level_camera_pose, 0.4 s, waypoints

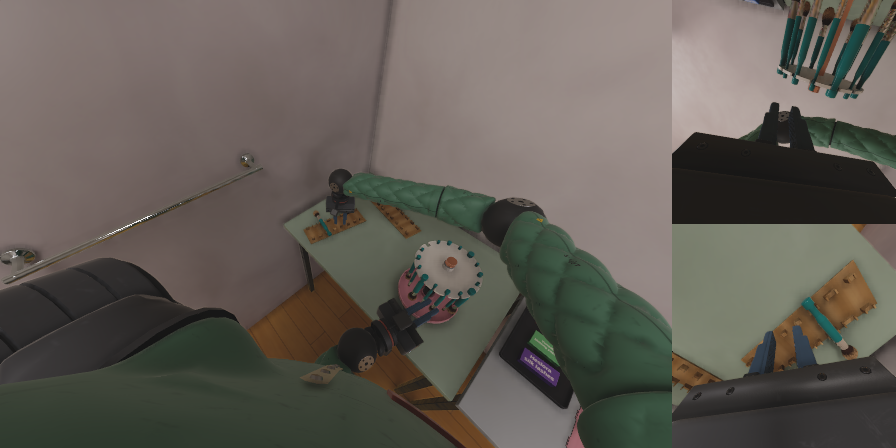R 17 721 619, 0 100 -3, -100 0 4, 25. L 234 564 199, 90 0 44, -44 0 90, 16. Base. Camera 1566, 0 77 64, 100 0 0
R504680405500600497400500504025 L558641300590500544456500590016 B500500500

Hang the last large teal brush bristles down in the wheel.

R485686413501600500411500454025
